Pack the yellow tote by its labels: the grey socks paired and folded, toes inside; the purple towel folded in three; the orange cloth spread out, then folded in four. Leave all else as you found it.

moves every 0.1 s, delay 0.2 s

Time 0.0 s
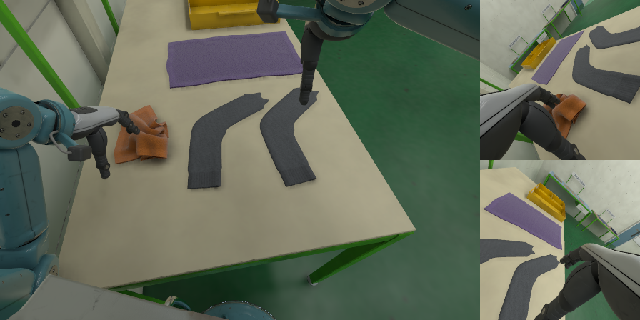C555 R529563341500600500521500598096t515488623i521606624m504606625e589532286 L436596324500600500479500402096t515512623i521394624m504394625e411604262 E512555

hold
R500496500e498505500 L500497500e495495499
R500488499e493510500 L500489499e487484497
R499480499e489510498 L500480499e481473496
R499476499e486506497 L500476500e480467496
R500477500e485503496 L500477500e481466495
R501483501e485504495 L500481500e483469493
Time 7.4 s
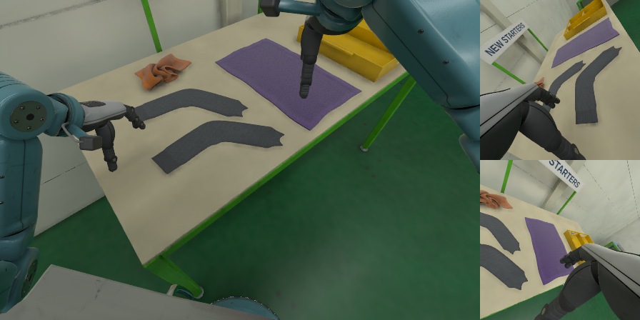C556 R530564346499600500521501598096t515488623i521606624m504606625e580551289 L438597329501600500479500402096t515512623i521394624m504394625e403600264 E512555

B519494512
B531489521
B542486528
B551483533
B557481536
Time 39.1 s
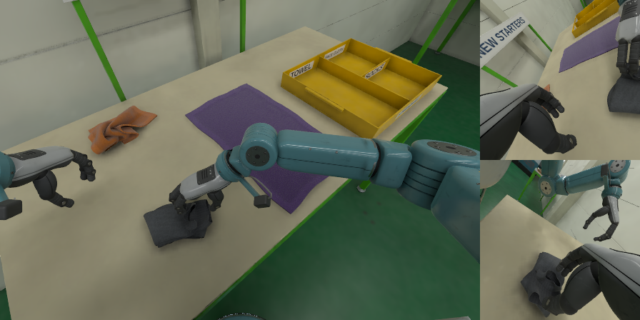C553 R475621310484599498402484487052t515513624i521580626m504580625e575573300 L417601311500600500478500402046t515484624i521423625m504423625e397599236 E495552

hold
R497500499500499496500
R493500498501498492500
R488500497502496488500
R486501495503496485500
R488506496503497485500
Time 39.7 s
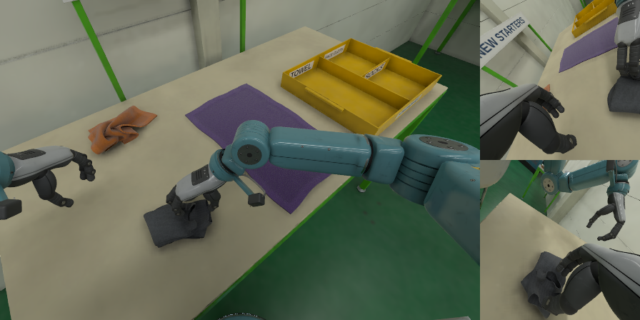C553 R474622309491600498402491485052t515513624i521580626m504580625e572572301 L417601311500600500478500402046t515484624i521423625m504423625e396599236 E495552

R491510497503498487500
R499513499502498490500
R506511501501499494500
R513508502
R518504504e516498501
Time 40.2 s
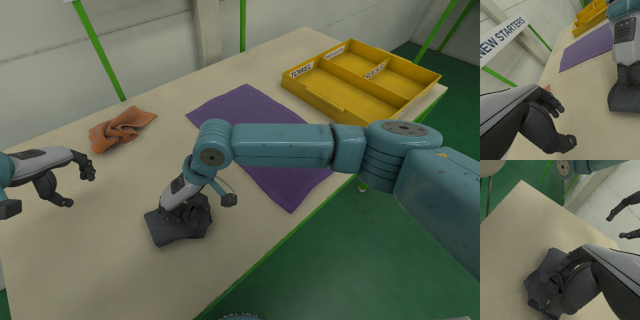C553 R471626308514599503403514480052t515513624i521580626m504580625e558567305 L417601311500600500478500402046t515484624i521423625m504423625e397599236 E495552

R520502504
R520501504500500501500
R520501504
R521501505500500502500
R520498504499500503500
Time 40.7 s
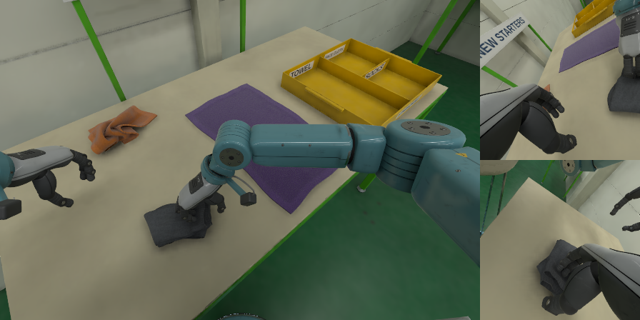C553 R480628310514599503403514480052t515513624i521580626m504580625e565567305 L417601311500600500478500402046t515484624i521423625m504423625e396599236 E495552

R517494503499500505500
R508488503498500508500
R498485501497500511500t500499500m500501500
R485488499497500513500
R475493497497500513500
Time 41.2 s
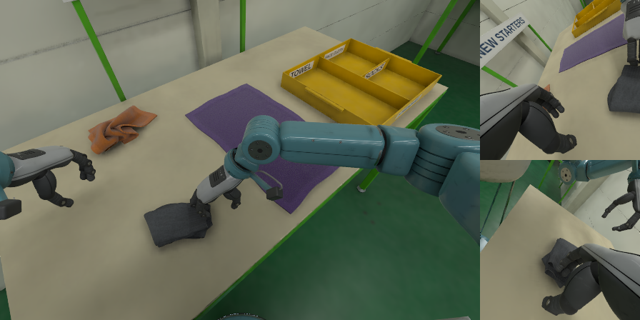C553 R487624312504600501402504480052t515513624i521580626m504580625e576568303 L417601311500600500478500402046t515484624i521423625m504423625e396599236 E495552

R474496497498500511500
R480498498498500508500
R490499499
R497500500500500502500
R500500500
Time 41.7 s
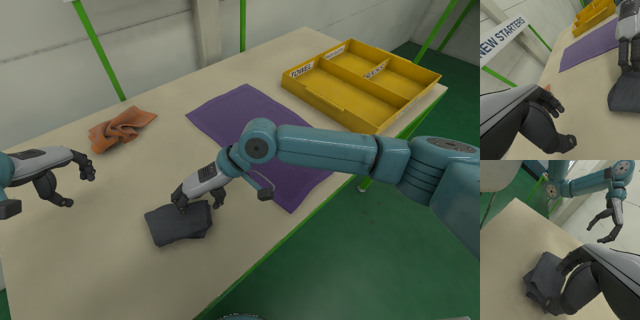C553 R476621310486599496403485480053t515513624i521580626m504581625e575572301 L417601311500600500478500402046t515484624i521423625m504423625e396599236 E495552

hold
hold
R500508500
R500516500500501499500e498504498
R500523499e498507497
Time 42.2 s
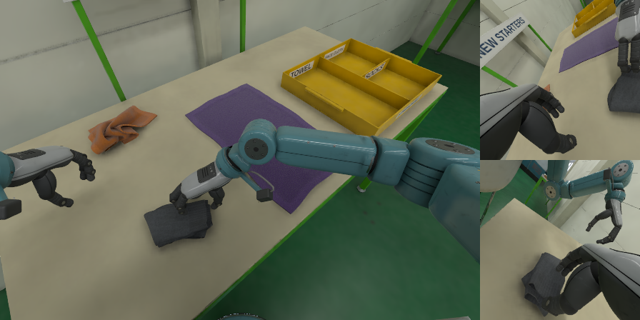C553 R476621310484599497403484480053t515513624i521580626m504581625e574573301 L417601311500600500478500402046t515484624i521423625m504423625e396599236 E495552

R500526499500501500500e498510495
R500523499
R500516500
R500509500
hold
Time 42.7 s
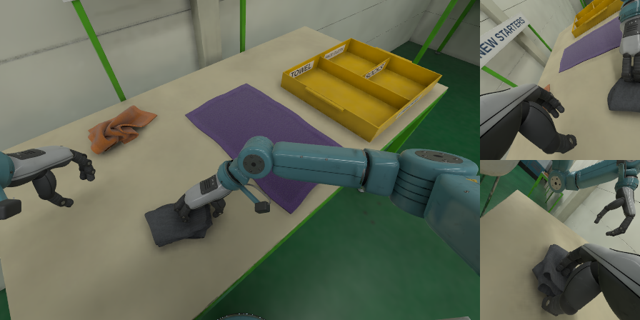C553 R476633310485599497403485481053t515513624i521580626m504581625e573577299 L417600311500600500478500402046t515484624i521423625m504423625e396599236 E495552

hold
Ri500501500
Rt499502501i500499500m500499501
R501504500t500505500i500495500m500495500
R500504500500500500500
R500504499500500501500i500495500m500495500
R499504499499500502500t500504500i500495500m500495500
R499504499499500502500t500504500i500495500
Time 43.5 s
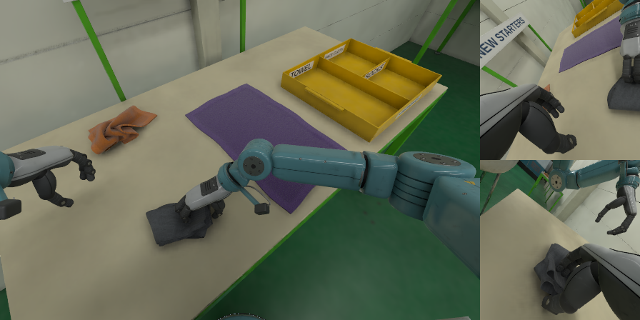C553 R475633310484599497403484481049t516515624i521578626m504579625e573578298 L417600311500600500478500402046t515484624i521423625m504423625e396599236 E495552

R499504499i500494500m500495500
R498505499500500502500t500504500i500494500m500495500
R498505499499500503500t500504500i500494500m500495500
R499505499499500503500i500494500m500495500
R498505499499500503500t500504500i500493499m500495500
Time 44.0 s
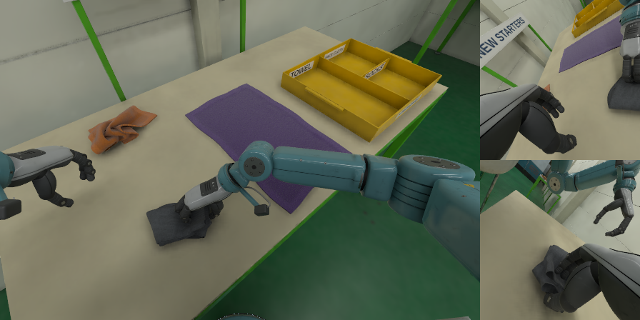C553 R474633310480598497404480481039t516519624i521573626m504573625e573579297 L417600311500600500478500402046t515484624i521423625m504423625e396599236 E495552

R498505499499500503500t500504500i500493499m500495500
R498506499499500503500t500504500i500493499m500495500
R498506499499500503500t500504500i500495500m500495500
R498506499499500503500i500495500m500495500
R498506499499500503500t500503500i500495500m500495500
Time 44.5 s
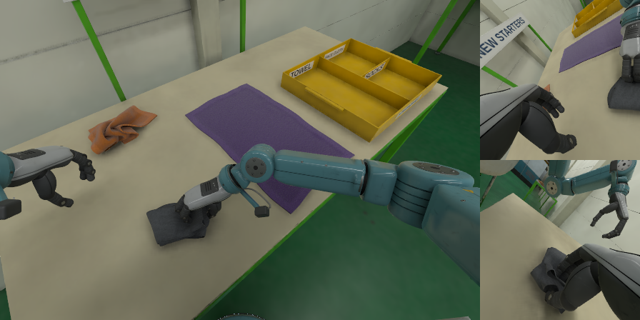C553 R473633310475597495405474482028t515523624i521565625m504567625e573581296 L417600311500600500478500402046t515484624i521423625m504423625e396599236 E495552

R498506499499500503500t500503501i500494500m500495500
R498506498t500503501i500494500m500495500
R498507498500500502500t500504501i500493500m500495500
R497507498t500505500i500492499m500494500
R497508499t500506500i500492499m500494500
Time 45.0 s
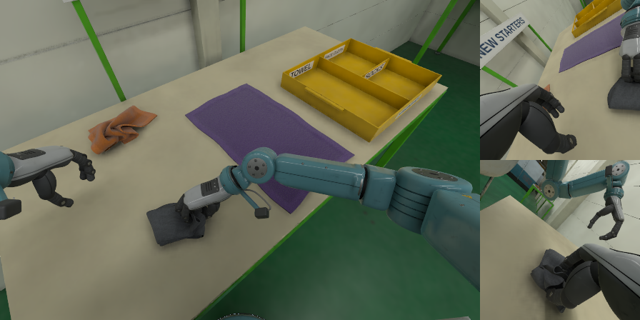C553 R471633310470595494407469482018t515527624i521560626m504561626e573583294 L417600311500600500478500402046t515484624i521423625m504423625e396599236 E495552

R497508499t500504500i500496499m500494500
R498509498t500502499m500494499
Rt500506499i499495499m500498499
Rt501513497i499491497m500497498
R500509499t502519495i499487495m500495497
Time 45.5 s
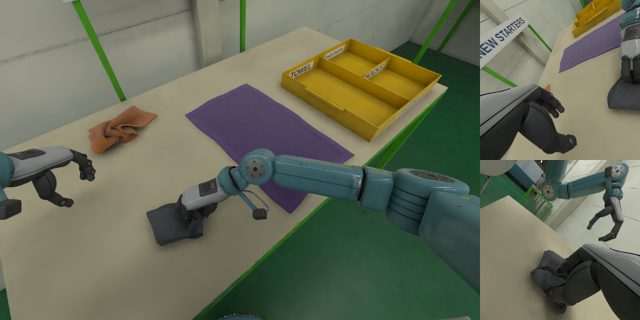C553 R470633310468595495407468482012t515529625i522555626m504555626e572584294 L417600311500600500478500402046t515484624i521423625m504423625e396599236 E495552

Rt502520494i499486494m500494497
R500506499500500497500i498487495
R499502498500500494500
R498496498501499488500
R496489498503499484500
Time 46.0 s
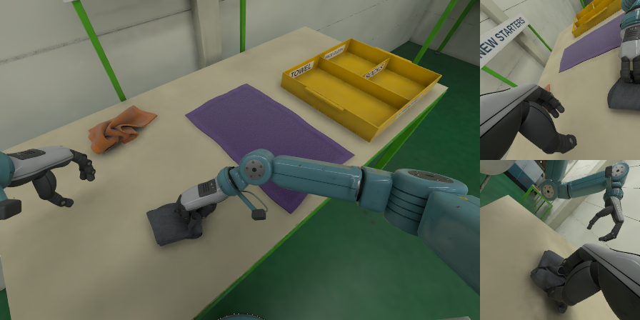C553 R470633309469595495407468482008t514531625i522553626m504555625e572583294 L417600311500600500478500402046t515484624i521423625m504423625e396599236 E495552

R494482499503500483500
R494477499503501483500e478468519
R494469499503500487500
R494462499502500493500
R498459501500500497500
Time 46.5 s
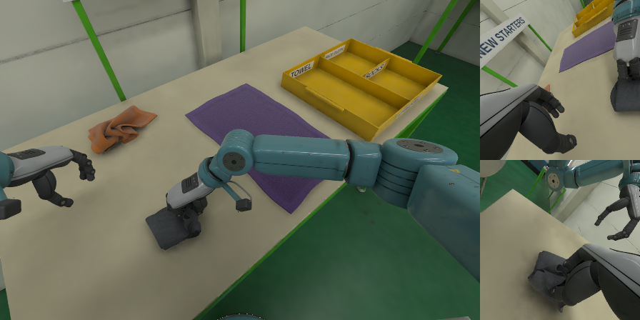C553 R468627309494600498402494481007t513531624i520552626m504554625e564572303 L417600311500600500478500402046t515484624i521423625m504423625e396599236 E495552

R505459504
R517463511
R529468517
R537471521
R540473522e533483499
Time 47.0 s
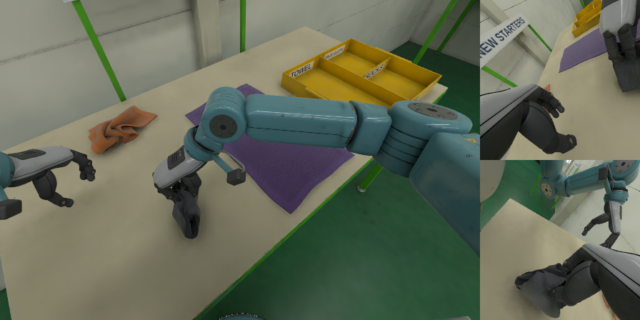C553 R470607311501600500402501481007t513531624i520552626m504554625e564560307 L417601311500600500478500402046t515484624i521423625m504423625e397599236 E495552

R540473522
R539474522
R532480518
R523486513
R513492507
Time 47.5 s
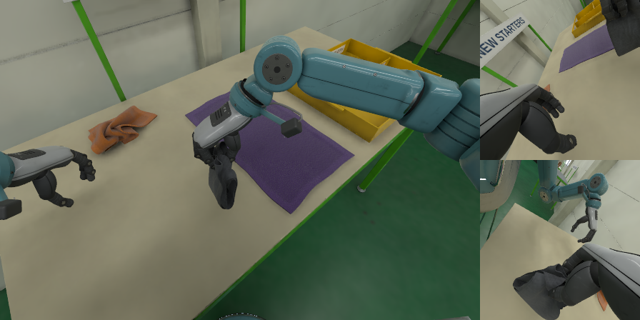C553 R490592322500600500402500481007t513531624i520552626m504554625e580552306 L417601311500600500478500402046t515484624i521423625m504423625e396599236 E495552

hold
hold
hold
hold
hold
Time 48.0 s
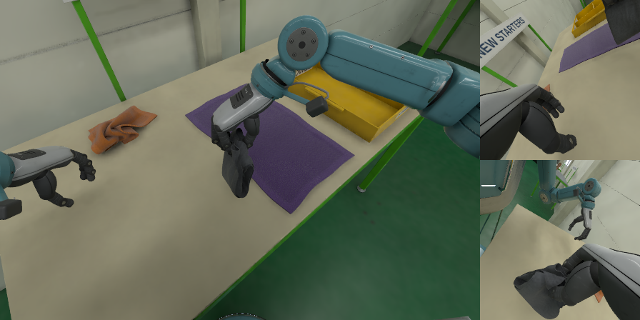C553 R497588325501600500402500481007t513531624i520552626m504554625e585551305 L417601311500600500478500402046t515484624i521423625m504423625e396599236 E495552

hold
hold
hold
B501495503
B504487509
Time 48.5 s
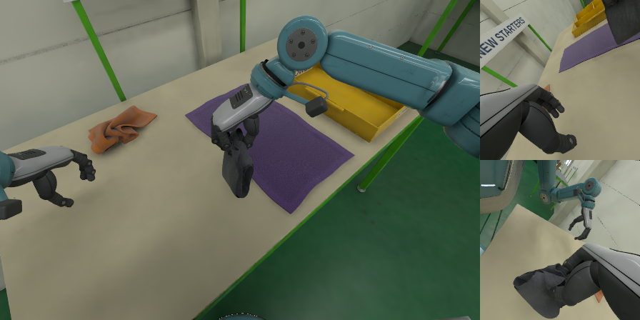C553 R497588325501600500402501481007t513531624i520552626m504554625e584551305 L417601311500600500478500402046t515484624i521423625m504423625e396599236 E495552

B508477516
B511468521
B514459527
B516452532
B518447536
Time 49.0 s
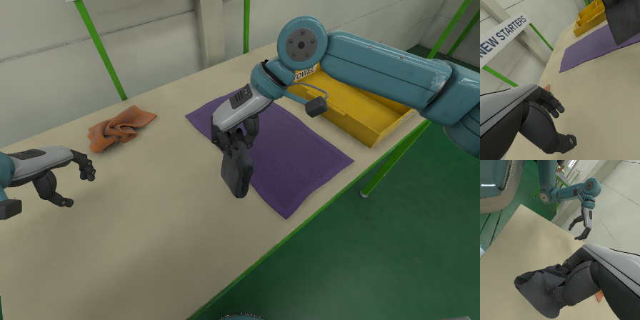C553 R497588325501600500402501481007t513531624i520552626m504554625e585551306 L417601311500600500478500402046t515484624i521423625m504423625e397599236 E495552

B520443538
B522439541
B523437543
B523436543
B522437542
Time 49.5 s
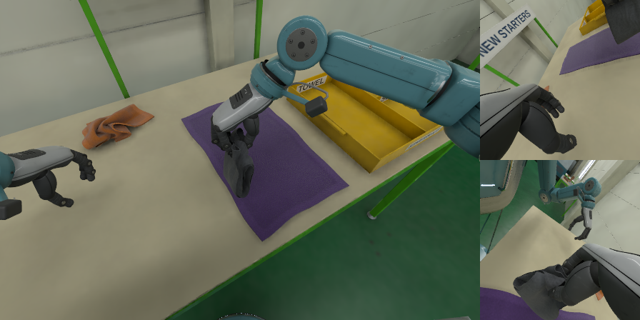C553 R497588325501600500402501481007t514531624i520552626m504554625e585551306 L417601311500600500478500402046t515484624i521423625m504423625e397599236 E495552

B522440541
B520444538
B518449535
B516455530
B513462525
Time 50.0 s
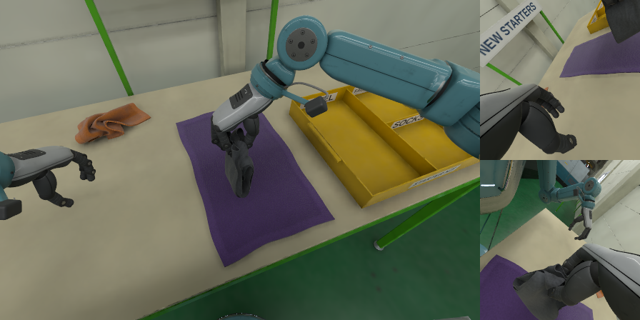C553 R497588325501600500402501481007t514532624i520552626m504554625e584551305 L417601311500600500478500402046t515484624i521423625m504423625e396599235 E495552

B510470520
B507480514
B504489508
B501495504
B498492505
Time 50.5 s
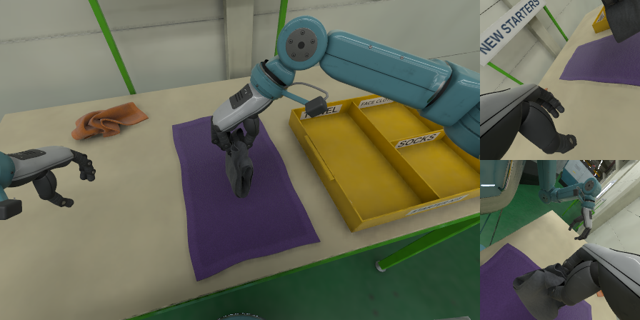C553 R497588325501600500402500481006t515532624i520552626m504554625e584551305 L417601311500600500478500402046t515484624i521423625m504423625e396599235 E495552

B497483510
B497472517
B496462523
B495454527
B494447531
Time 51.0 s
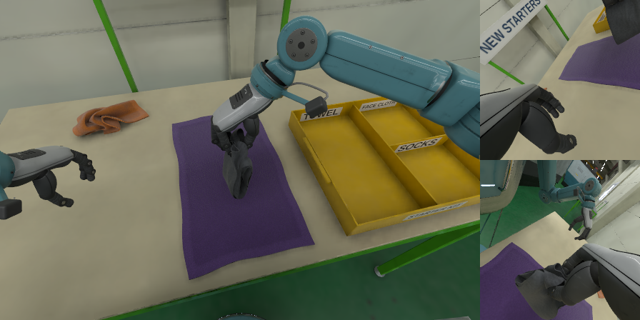C553 R497588325501600500402501481006t515532624i520552626m504554625e585551306 L417601311500600500478500402046t515484624i521423625m504423625e397599236 E495552

B494442535
B494437539
B494434540
B494433541
B494433541
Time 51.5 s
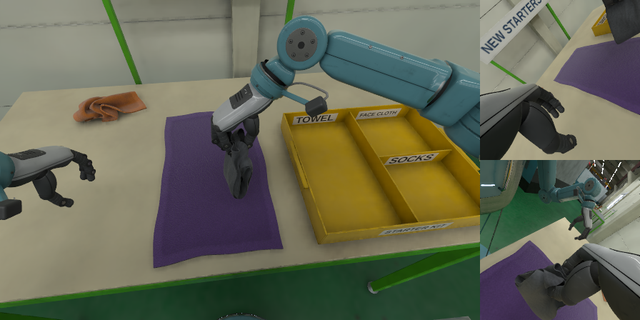C553 R497588325501600500402501481006t515532624i520552626m504554624e585550306 L417601311500600500478500402046t515484624i521423625m504423625e397599236 E495552

B494435540
B494438538
B494442535
B495448532
B496455528
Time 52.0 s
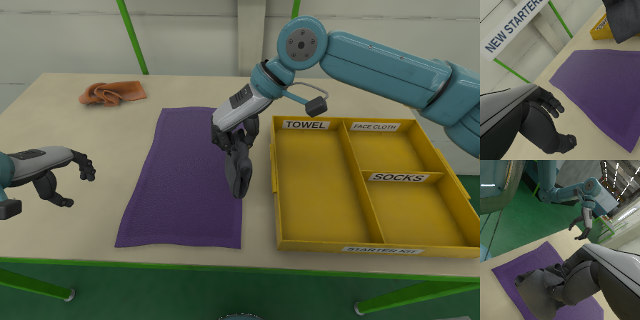C553 R497588325501600500402501481006t515532624i520552626m504554624e584551306 L417601311500600500478500402046t515484624i521423625m504423625e396599236 E495552

B496463523
B496472517
B497481511
B499491506
hold
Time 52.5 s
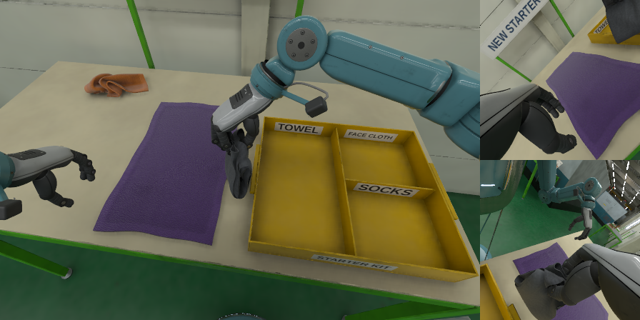C553 R497588325501600500402501481006t515532624i520552626m504554624e584551305 L417601311500600500478500402046t515484624i521423625m504423625e396599236 E495552

hold
hold
hold
hold
hold
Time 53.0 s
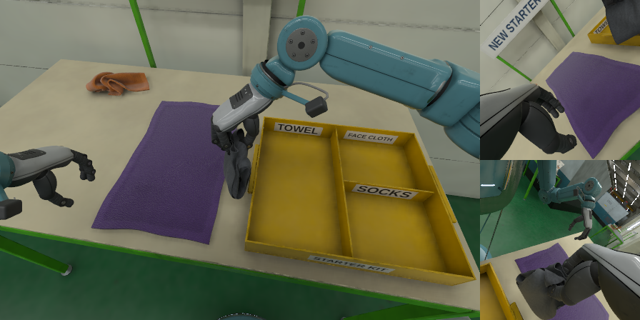C553 R497588325501600500402501481006t515532624i520552626m504553624e585551305 L417601311500600500478500402046t515484624i521423625m504423625e397599236 E495552

hold
hold
hold
hold
hold
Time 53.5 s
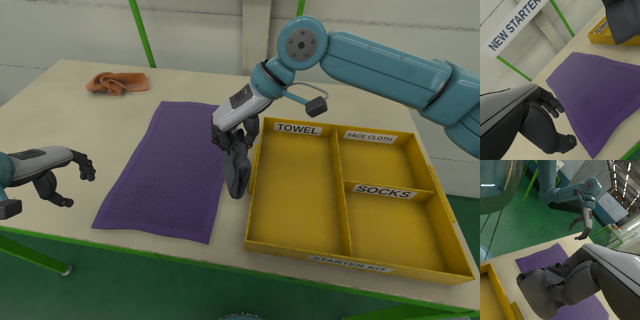C553 R497588325501600500402501481006t515532624i520552626m504553624e584551305 L417601311500600500478500402046t515484624i521423625m504423625e396599236 E495552

hold
R509500498500501500500
R520500495500502500500
R534499491500504500500
R545499488500506500500
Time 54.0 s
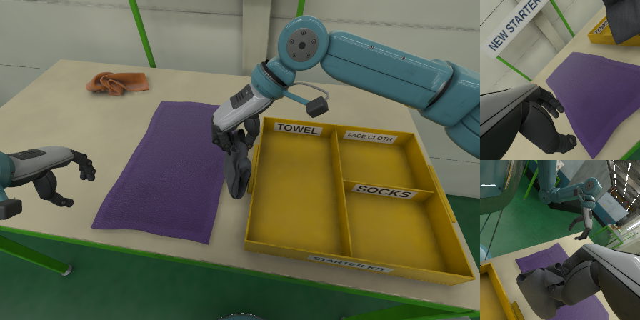C553 R498588325501600500402501481006t515532624i520552626m504553624e586551305 L417601311500600500478500402046t515484624i521423625m504423625e397599236 E495552

R551499487500506500500
R553500486500506500500
R553500486499506500500e545491463
R554500486499507500500e542490459
R554499486500507500500e538491455
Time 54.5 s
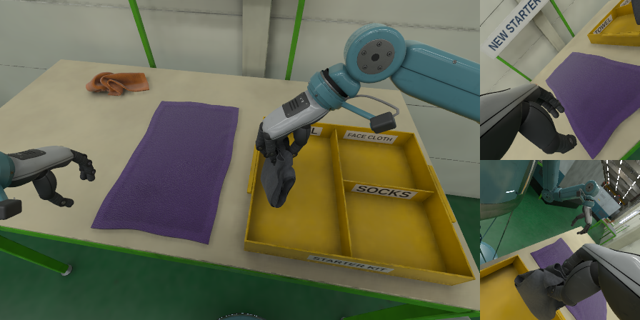C553 R521588319500600500400500491006t515532624i520552626m504554624e607551292 L417601311500600500478500402046t515484624i521423625m504423625e396599236 E495552

R554499486500506499500e534489453
R553499486499506499500i500488495
R553500487499506500500
R553500487500506500500
R553500486500506500500
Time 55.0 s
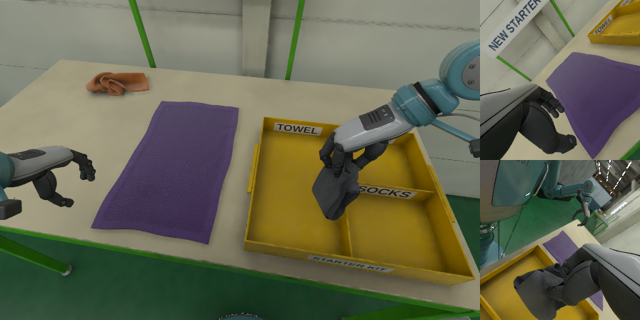C553 R549587312500600500400500503006t515532624i521552626m504554624e627545268 L417601311500600500478500402046t515484624i521423625m504423625e396599236 E495552

R549502487500506500500
R543506489500506501500
R529516493500504504500
R515526496500502508500
R502531499501500511500
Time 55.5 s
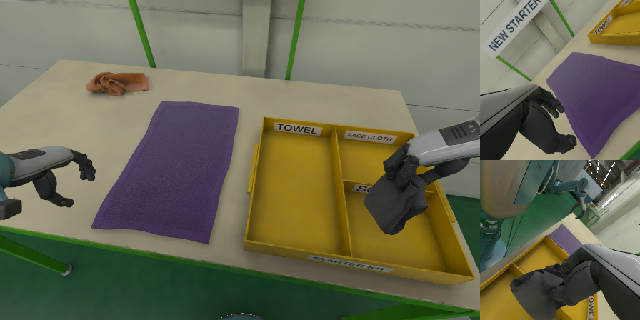C553 R575589305499600501401499514006t515532624i522552626m504554625e634535243 L417601311500600500478500402046t515484624i521423625m504423625e396599236 E495552

R496531501502500514500
R496528501503500514500
R500527500503500512500
R508525499502500508500
R514525498501500504500
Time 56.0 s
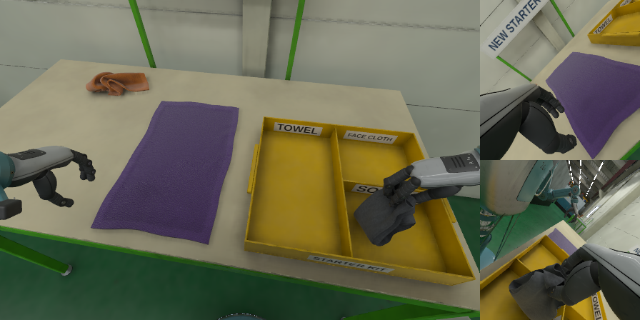C553 R577603304478598503404478516006t515532624i522552626m504554625e635536241 L417601311500600500478500402046t515484624i521423625m504423625e396599236 E495552

R517523497500500499500
R518522497499500494500
R518521497498500490500
R517521497498500488500
R514521497498500485500
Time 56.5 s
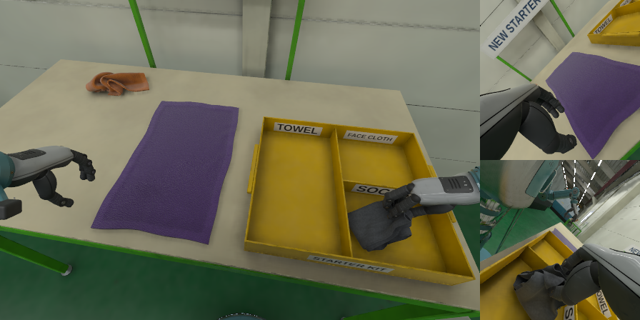C553 R583616304474597504405474516006t515532624i522552626m504554625e634538243 L417601311500600500478500402046t515484624i521423625m504423625e396599236 E495552

R512520498497500484500
R509519499497500483500
R506518499497500483500
R504514499498500486500
R502510500499500489500
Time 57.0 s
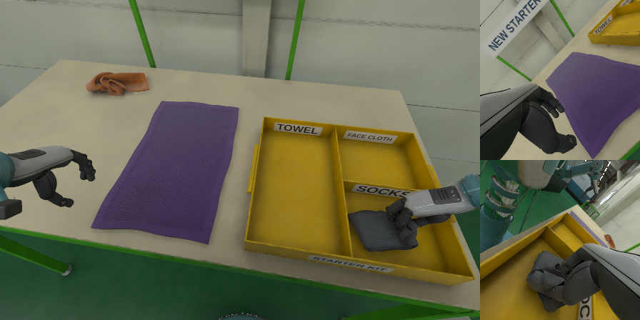C553 R591627302500600500401500516006t515532624i522552626m504554625e634540245 L417601311500600500478500402046t515484624i521423625m504423625e396599236 E495552

R503505500t501511497i498497498m500502500
R503502500t500497499i499513501m500513501
Rt500488500i499522500m500517501
R503501499t500486500i500521500m500516501
R503501499t500487500i500521499m500518501
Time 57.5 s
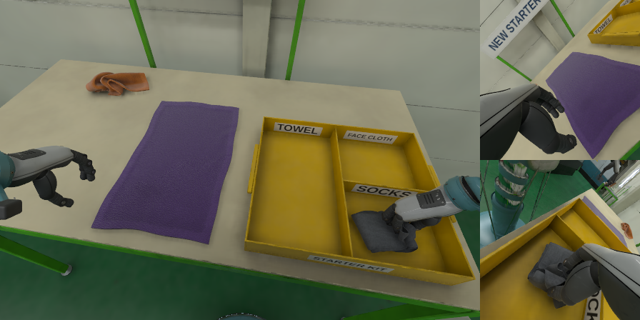C553 R593631302515599498403516516009t515532624i521554626m504556624e634541247 L417601311500600500478500402046t515484624i521423625m504423625e397599236 E495552

Rt500494500i500517499m501515500
R502502499t500499500i500513499m501513500
R502502499i500509499
R503502499i500506500
R503501499i500503501m500503501
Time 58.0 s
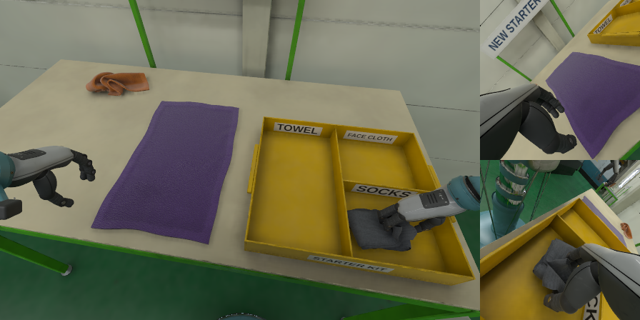C553 R595630302515599498403515516046t515517624i521579624m504578624e634541247 L417601311500600500478500402046t515484624i521423625m504423625e396599236 E495552

R503498498i500501502m500501502
R503492498i500499502m500500502
R503483499i500497501m500498502
R502474500i500495501m500497501
R500465500i500494500m500495500
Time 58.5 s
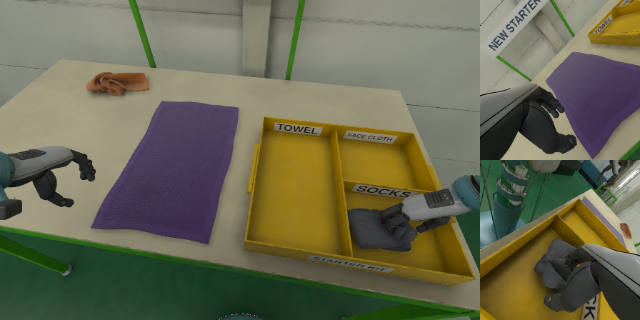C553 R596628301515599498403515516049t515518624i521583625m504582626e634540246 L417601311500600500478500402046t515484624i521423625m504423625e396599236 E495552

R498461500m500495499
R498467500
R499478500e501499493
R500489500
hold
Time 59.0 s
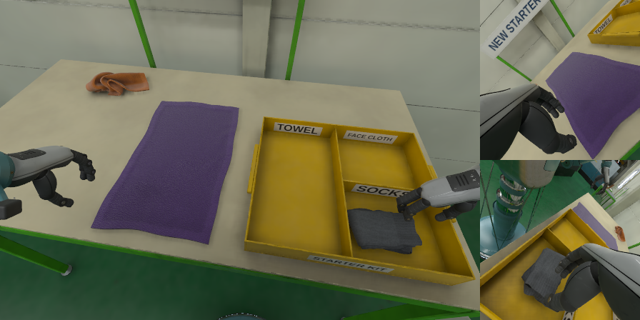C553 R596612301516599498403516516043t515518624i521576626m504576626e635534240 L417601311500600500478500402046t515484624i521423625m504423625e396599236 E495552

R500500500
hold
hold
R493500501500502500500t500496500i500503500m500504500 L499507499500499500500t500502500i500498500m500498500
R485500501500505500500 L497516498500498500500
R473500502501510501500i500503500 L494528497501497500500
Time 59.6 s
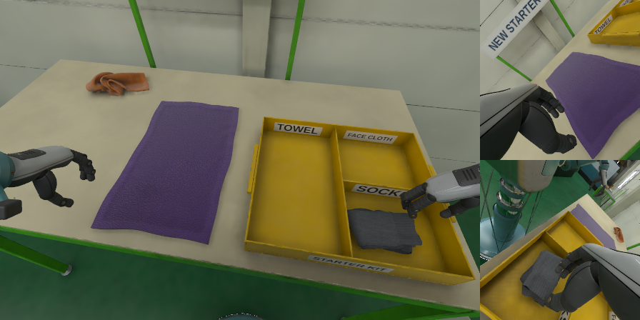C553 R596609301515599497403516516042t515518624i521576626m504575625e635535239 L417601311500600500478500402046t515484624i521423625m504423625e396599236 E495552

R463501503502514501500 L493537496502496500500
R454501504502517502500 L492540495501496500500
R449501504502518502500 L493537495501496500500
R447501504502519502500 L495527497501497500500
R447501504502520502500 L497516498501498500500
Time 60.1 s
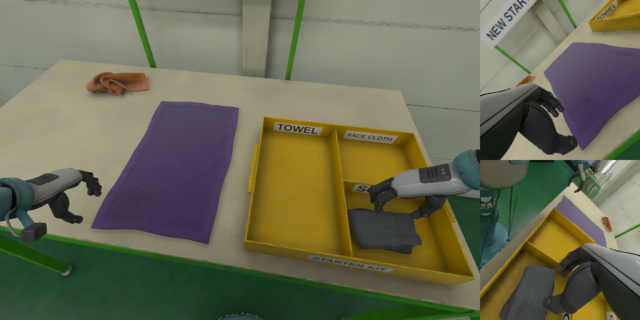C553 R578609303513599496409514538050t515515624i521579626m504579626e635536242 L414617309500600501484501401049t515485624i521421625m504421625e401603224 E495552

R447501504502520502500 L499507500
R447501504502520502500
R447500505502520503500 L500500500
R447500505502520503500e471532551
R447500505503520502500
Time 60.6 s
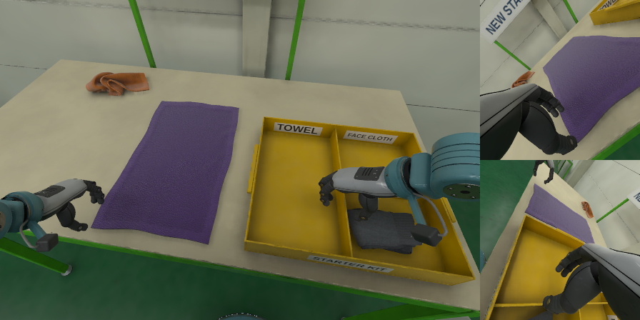C553 R550610305509599496426510567050t515515624i521579626m504579626e630547259 L413623308500600502487502401049t515485624i521421625m504421625e404604218 E495552

R447500505503520502500
R447500504502520503500
R447501504502519502500
R447501504502519502500e431528534
R447502503502519502500e429523527
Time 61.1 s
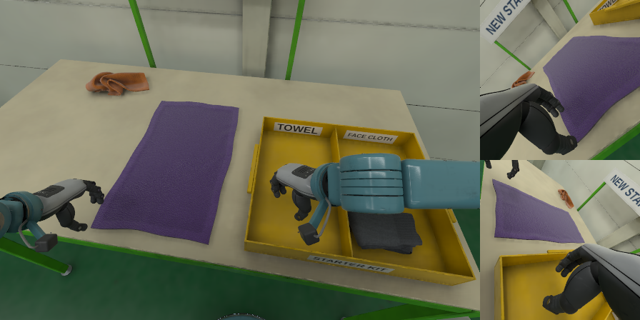C553 R522610307504600497454504589050t515515624i521579626m504579626e608566285 L413623308500600502487502401049t515485624i521421625m504421625e403604218 E495552

R448505499502519501500e428522517
R449510495502518501500e429522508
R451516490502518501500e433521499
R453521486502517501500e437520491
R457522484502515500500e443513489
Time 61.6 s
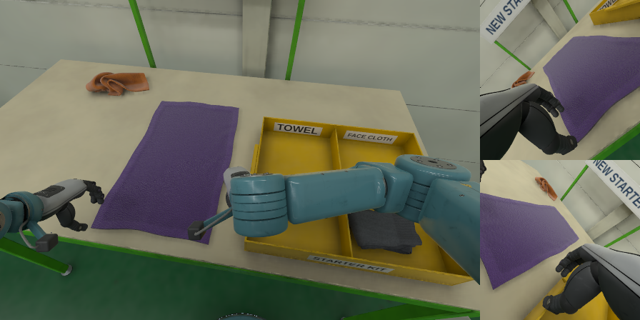C553 R495613307501600499487501599050t515515624i521579626m504579626e572579297 L413623308500600502487502401049t515485624i521421625m504421625e404604218 E495552

R462520485502513500500e451500493
R472516489501510500500e464494497
R482510493500507501500e476495498
R491505496500503501500e489498499
hold
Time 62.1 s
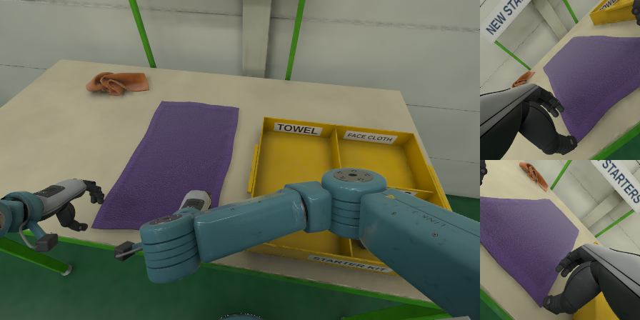C553 R476623301501600502511498599050t515515624i521579626m504579626e544583294 L413624308500600502487502401049t515485624i521421625m504421625e404604218 E495552

hold
R501500501500500500500
hold
R500504501 L500504500
R501510500 L500511501
R502517501 L500519501
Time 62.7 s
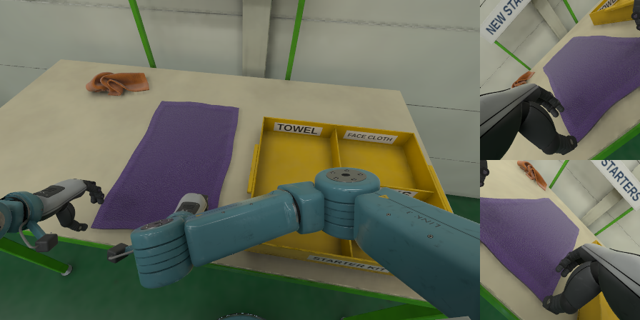C553 R475624300501600502513498599050t515515624i521579626m504579626e541582294 L413623308500600502487502401049t515485624i521421625m504421625e404604218 E495552

R502522502 L500523500499499500500
R501521501e505512491 L500522500
R501517500e504513490 L500518500
R501511500e503509493 L500512500
R500506500 L500506500
